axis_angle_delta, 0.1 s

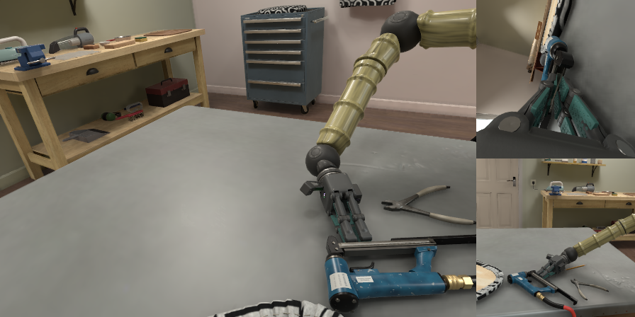R 734 -222 25, 16 96 -23, -2 -22 -97, 8. Camera 1031 197 481, -15 -87 -47, -97 22 -9

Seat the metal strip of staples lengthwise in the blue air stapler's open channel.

position: -0.1 0.0 0.1; rotation: -0.16 -0.99 -0.04 0.5; gripper: 1.8
